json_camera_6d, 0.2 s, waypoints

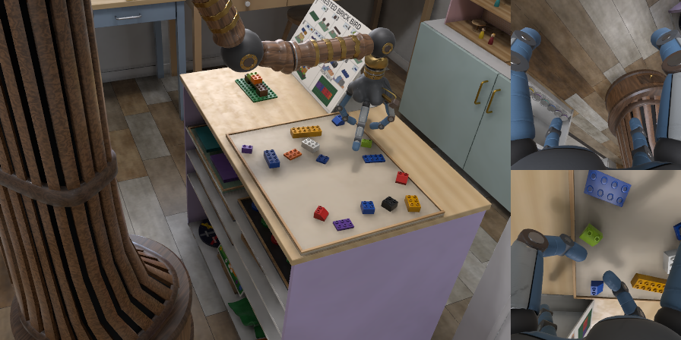R 334 -138 1708, -6 78 62, -95 -23 20, 41, tips 0 -31 163, 146 0 158, -1 30 163, -145 0 159. L -734 -250 2089, -5 78 62, 86 -28 43, 195, tips 0 110 179, 110 0 179, 0 -110 179, -110 0 179. Base. Camera 1787, 5 -78 -62
{"right": {"position": [0.334, -0.138, 1.708], "rotation": [-0.296, 0.583, -0.756, -0.953, -0.230, 0.197], "gripper": 0.041, "thumb": [0.000, -0.031, 0.163], "index": [0.146, 0.000, 0.158], "middle": [-0.001, 0.030, 0.163], "ring": [-0.145, 0.000, 0.159]}, "left": {"position": [-0.734, -0.250, 2.089], "rotation": [-0.507, -0.559, 0.656, 0.860, -0.281, 0.426], "gripper": 0.195, "thumb": [0.000, 0.110, 0.179], "index": [0.110, 0.000, 0.179], "middle": [0.000, -0.110, 0.179], "ring": [-0.110, 0.000, 0.179]}, "base": [0.000, 0.000, 0.000]}

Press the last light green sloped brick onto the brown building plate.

{"right": {"position": [0.350, -0.122, 1.701], "rotation": [-0.212, 0.599, -0.772, -0.976, -0.172, 0.135], "gripper": 0.041, "thumb": [0.000, -0.030, 0.162], "index": [0.145, 0.000, 0.158], "middle": [-0.001, 0.030, 0.163], "ring": [-0.145, 0.000, 0.158]}, "left": {"position": [-0.734, -0.250, 2.089], "rotation": [-0.507, -0.559, 0.656, 0.860, -0.281, 0.426], "gripper": 0.195, "thumb": [0.000, 0.110, 0.179], "index": [0.110, 0.000, 0.179], "middle": [0.000, -0.110, 0.179], "ring": [-0.110, 0.000, 0.179]}, "base": [0.000, 0.000, 0.000]}
